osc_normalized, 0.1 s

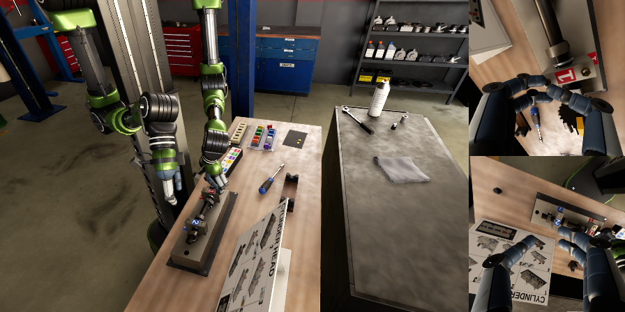R 446 -221 1110, 0 0 -100, -82 57 0, 35, tips 0 -27 146, 12 25 147, -12 25 147. L 380 -21 921, 27 1 -96, -96 -5 -27, 0, tips 0 8 127, 12 -9 132, -12 3 126. Base. Camera 907 -402 1599, -59 52 -62, 68 73 -2

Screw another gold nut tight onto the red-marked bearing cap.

[0.001, 0.002, 0.000, 0.000, 0.000, 0.000, 0.45, 0.000, 0.000, 0.000, 0.000, 0.000, 0.000, 0.000, 0.000, 0.000, 0.003, -0.007, 0.000, 0.000, 0.000, -0.327, 1.00, 0.000, 0.000, 0.000, 0.000, 0.000, 0.000, 0.000, 0.000, 0.000, 0.000, 0.000, 0.000]
